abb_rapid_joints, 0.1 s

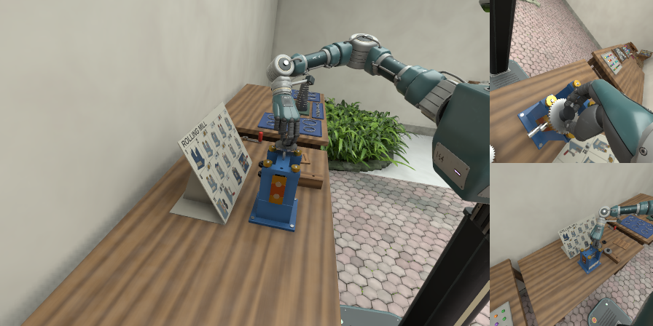R joints 117 56 -123 96 -39 72 95, 471 -187 1010, 0 0 -100, -34 94 0, 19, tips 10 30 123, 26 64 125, 5 63 124, -10 43 56, -22 42 51. Torso joints 683. Base. Camera 534 618 1362, 7 -87 -49, -99 -12 8
MoveAbsJ [117.1,56.0,-123.3,96.2,-38.6,72.0,94.6], vmax, fine, tool0;
g_MoveTo 19.1;
Set_thumb [9.7,29.9,123.0];
Set_index [25.6,64.5,124.7];
Set_middle [4.9,63.5,123.9];
Set_ring [-10.3,42.7,55.7];
Set_little [-22.1,42.0,51.1];
Set_torso [683.1];
Set_base [0.0,0.0,0.0];

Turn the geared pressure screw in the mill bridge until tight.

MoveAbsJ [117.5,56.6,-123.6,97.1,-39.0,70.8,96.3], vmax, fine, tool0;
g_MoveTo 4.5;
Set_thumb [27.8,64.4,107.0];
Set_index [21.3,46.4,117.9];
Set_middle [5.0,49.5,117.4];
Set_ring [-10.7,42.2,56.2];
Set_little [-21.7,42.1,51.2];
Set_base [-0.1,0.0,0.0];
